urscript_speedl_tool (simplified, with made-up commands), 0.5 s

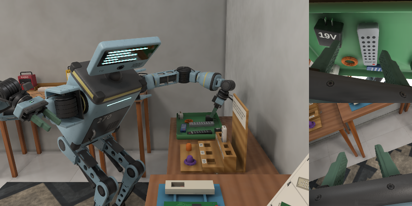R -384 323 871, 77 60 -22, -27 -1 -96, 50. L 341 567 1568, -41 90 12, -34 -3 -94, 70. Base. Camera 643, -2 29 96, 100 5 0

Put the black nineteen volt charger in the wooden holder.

right: speedl(in_tool([0.000, 0.000, 0.000, 0.00, 0.00, 0.00]), a=5)
right: rq_move(139)
left: speedl(in_tool([0.007, -0.115, -0.006, 0.00, -0.09, -0.09]), a=5)
left: rq_move(92)
set_base([0.000, 0.000, 0.000])
